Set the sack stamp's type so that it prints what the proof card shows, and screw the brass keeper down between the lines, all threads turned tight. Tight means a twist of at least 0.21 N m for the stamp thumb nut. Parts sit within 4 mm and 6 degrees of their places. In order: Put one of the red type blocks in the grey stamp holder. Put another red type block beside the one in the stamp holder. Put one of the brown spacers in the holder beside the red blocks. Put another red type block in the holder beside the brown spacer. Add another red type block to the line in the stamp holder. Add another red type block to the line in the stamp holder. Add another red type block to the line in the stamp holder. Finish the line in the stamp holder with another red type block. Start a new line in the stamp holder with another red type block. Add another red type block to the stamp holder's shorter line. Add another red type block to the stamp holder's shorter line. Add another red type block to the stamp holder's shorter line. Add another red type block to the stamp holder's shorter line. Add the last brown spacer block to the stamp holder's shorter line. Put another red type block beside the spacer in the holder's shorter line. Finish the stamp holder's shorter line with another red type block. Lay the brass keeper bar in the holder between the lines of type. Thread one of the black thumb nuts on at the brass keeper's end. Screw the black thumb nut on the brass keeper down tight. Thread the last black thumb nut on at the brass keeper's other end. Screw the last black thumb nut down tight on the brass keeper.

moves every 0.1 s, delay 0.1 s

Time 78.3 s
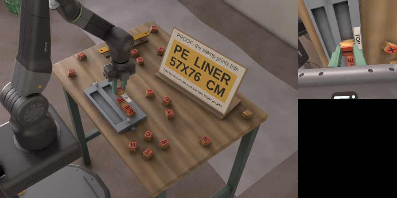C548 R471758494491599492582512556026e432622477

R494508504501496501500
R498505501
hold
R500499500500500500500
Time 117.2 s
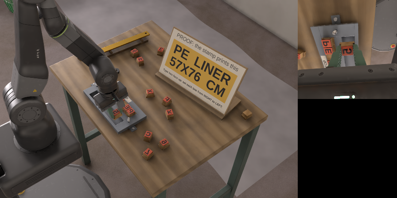C548 R473760467509599507420512441026e429618461

hold
R500500501
hold
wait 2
R499507500
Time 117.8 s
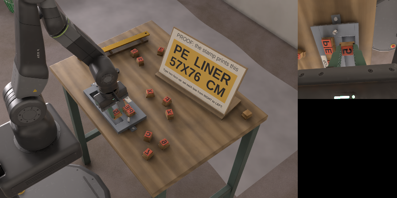C548 R473760467509599507420512441026e429618461

R500513500
R501514499
R501511497
R500507497
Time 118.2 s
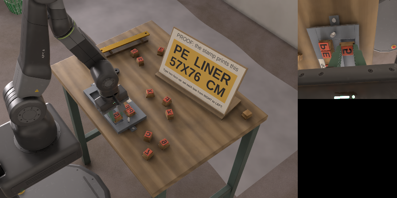C548 R473766466509599507420512441026e437620465

R499504498
R500505499497500505500
R502506499493500509500
R501505499494500507500
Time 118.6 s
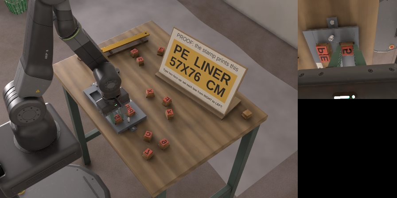C548 R474769466502600502420503440026e441623467

R500501500
hold
hold
R500500500500500500518
hold
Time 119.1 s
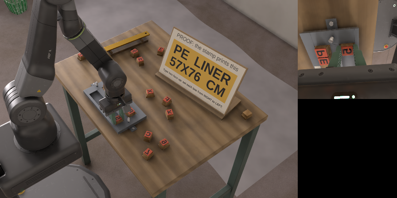C548 R474769466500600500420500440026e442623468

hold
hold
hold
hold
R499494500
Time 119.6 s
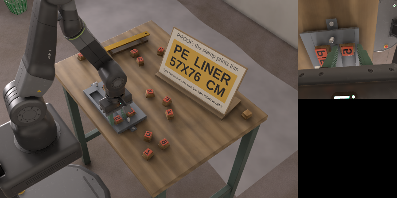C548 R474769466500600500420500440044e442623468

R500485499
R505481492501499500500
R513482481500497500500
R524487468500496500500
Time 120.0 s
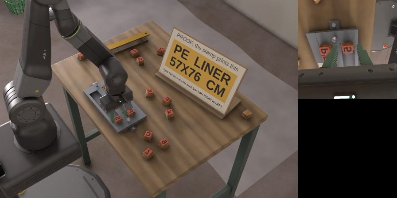C548 R477762462500600500421500438044e436620462

R533494457500494500500
R537499451500493500500
R538500451499493500500
R533501456499494500500
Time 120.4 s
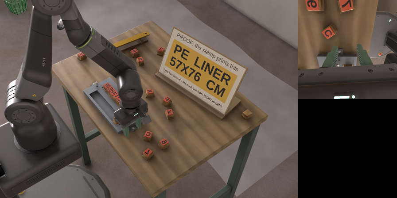C548 R493760442500600501427501431044e446623452

R527503464499495500500
R519504475499496499500
R511506486499497499500
R504505494
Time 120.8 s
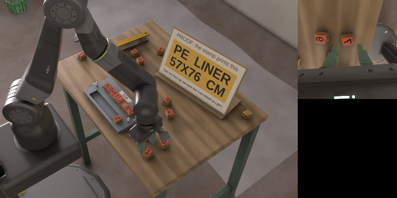C548 R502762430500600501432500427044e454626447

R501503498
hold
hold
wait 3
R498499501
